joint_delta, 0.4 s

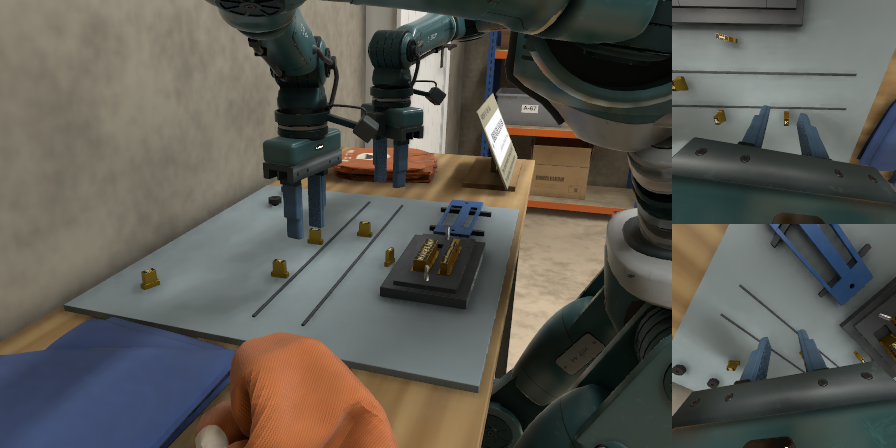R joints 86 44 -100 123 -99 81 25, 356 -141 90, 0 1 -100, -82 57 1, 39. L joints 100 35 -114 113 -90 69 65, 398 120 91, 0 -1 -100, 20 98 -1, 39. Torso joints 391. Base. Camera 99 795 355, 33 -88 -34, -94 -35 -1

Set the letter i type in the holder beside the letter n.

R512609497407528488427500 L477379518570457498703500 B500500500
